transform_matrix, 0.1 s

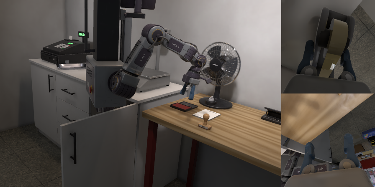R 368 -217 508, -23 0 -97, 0 -100 0, 72. L 119 434 56, 14 -11 -98, -66 -76 -1, 64. Base. Camera -270 -1248 866, 34 89 -29, 94 -34 6
right matrix: 0.974 0.004 -0.228 0.368 0.004 -1.000 0.001 -0.217 -0.228 -0.002 -0.974 0.508; gripper: 0.072
left matrix: 0.742 -0.656 0.138 0.119 -0.646 -0.755 -0.113 0.434 0.178 -0.005 -0.984 0.056; gripper: 0.064
base: 0.000 0.000 0.000

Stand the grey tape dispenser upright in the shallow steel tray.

left matrix: 0.800 -0.583 0.138 0.050 -0.574 -0.812 -0.102 0.438 0.172 0.002 -0.985 0.068; gripper: 0.055
